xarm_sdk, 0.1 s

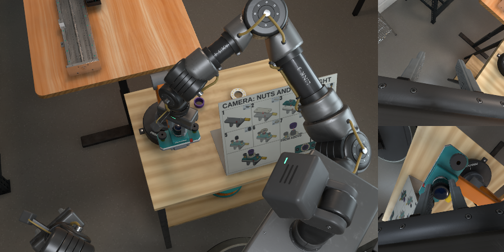R 494 -144 267, 0 0 -100, 99 16 0, 30. L 547 292 357, 64 -7 -77, -10 -99 0, 60. Base. Camera 125 286 1308, 29 -39 -87, -79 -61 0
right.set_servo_cartesian([494.3, -144.0, 266.8, 179.8, -0.2, 99.5])
right.set_gripper_position(235)
left.set_servo_cartesian([547.0, 292.3, 356.9, 180.0, -39.9, -5.9])
left.set_gripper_position(462)
base.move(0.0, 0.0, 0.0)

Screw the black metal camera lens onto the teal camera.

right.set_servo_cartesian([494.3, -144.0, 265.8, 179.8, -0.1, 67.5])
right.set_gripper_position(0)
left.set_servo_cartesian([547.4, 292.3, 356.9, 179.9, -39.9, -5.9])
